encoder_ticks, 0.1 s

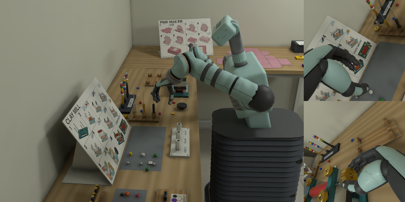R joints 6 45 51 110 147 -108 95, 398 -399 106, 4 100 -8, 90 -7 -42, 23, tips 12 22 104, 20 57 105, 5 58 105. L joints 83 119 -41 114 143 -80 25, 452 359 228, 0 0 -100, -90 43 0, 40, tips 12 -13 104, 20 -66 105, 5 -66 105. Torso joints 128. Base. Camera 376 1526 783, 10 -90 -43, -100 -9 -2
2116,2556,2632,3300,3723,820,3125,23,12,22,104,20,57,105,5,58,105,2990,3401,1581,3342,3677,1132,2329,40,12,-13,104,20,-66,105,5,-66,105,128,0,0,2048

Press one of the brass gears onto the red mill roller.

2117,2509,2610,3313,3731,831,3103,8,15,50,93,17,43,101,4,43,99,2989,3401,1580,3342,3676,1134,2328,40,13,-13,104,20,-66,105,5,-66,105,129,0,0,2048
